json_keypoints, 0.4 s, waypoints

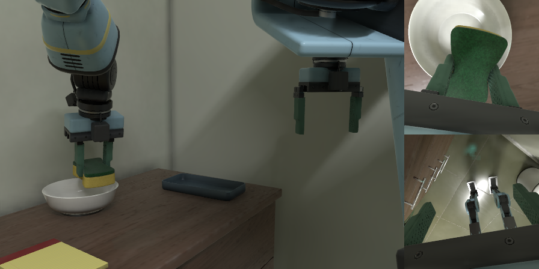R 430 31 185, -1 0 -100, 0 -100 0, 110. L 549 508 95, 19 8 -98, 39 -92 1, 46. Camera -284 439 290, 97 -20 -15, -20 -98 0
{"right": {"points": [431.8, 30.8, 305.5, 430.2, 95.9, 185.6, 430.3, -34.1, 185.4]}, "left": {"points": [525.2, 498.7, 212.4, 561.2, 477.3, 95.3, 535.8, 538.2, 94.9]}}

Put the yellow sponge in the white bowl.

{"right": {"points": [432.0, 30.6, 305.4, 430.4, 95.8, 185.5, 430.4, -34.2, 185.3]}, "left": {"points": [543.5, 530.2, 210.1, 580.9, 510.2, 93.4, 559.1, 570.4, 93.6]}}
